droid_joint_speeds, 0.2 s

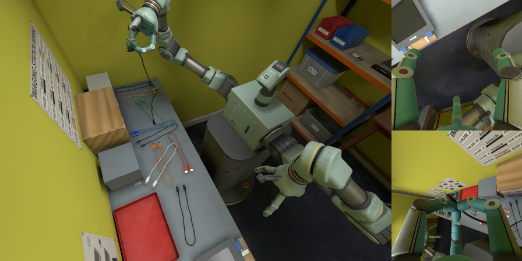R joints 116 45 -38 80 -125 118 -32, 502 -256 1350, 68 60 -42, -32 -28 -91, 2, tips 0 -8 130, 9 4 132, -8 3 132. L joints 155 63 -104 114 -113 160 -101, 270 334 1126, 0 0 -100, 0 -100 0, 142, tips 0 82 147, 71 -41 147, -71 -41 147. Torso joints 221. Base. Camera 630 325 1714, -34 -45 -82, -86 50 9

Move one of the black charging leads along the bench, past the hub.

[-0.03, -0.21, 0.02, 0.21, -0.06, -0.09, 0.36, 1.00, 0.000, 0.000, 0.000, 0.000, 0.000, 0.000, 0.000, 0.000, 0.000, 0.00, 0.00, 0.00, 0.00, 0.00, 0.00, 0.00, 0.00, 0.000, 0.000, 0.000, 0.000, 0.000, 0.000, 0.000, 0.000, 0.000, 0.000, 0.000, 0.000, 0.00]
